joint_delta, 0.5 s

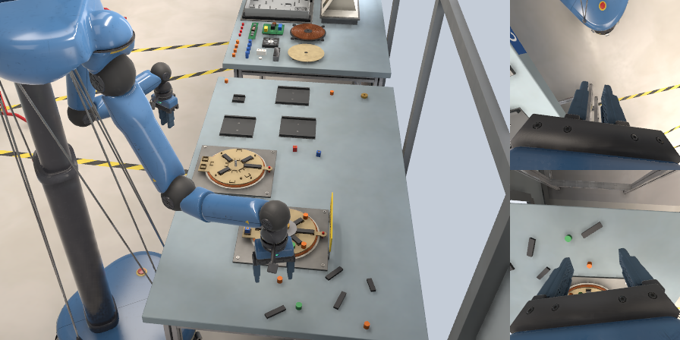R joints 57 23 89 0 -112 -130, 347 -620 1001, 0 0 -100, -96 28 0, 78. L joints 16 -18 122 0 -103 15, 310 282 917, 0 0 -100, -52 86 0, 25. Torso joints 795. Base. Camera -70 -1468 2174, 30 70 -65, 92 -39 0

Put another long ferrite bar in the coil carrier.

R498499501500500502500 L501502497500500499500 B477412615
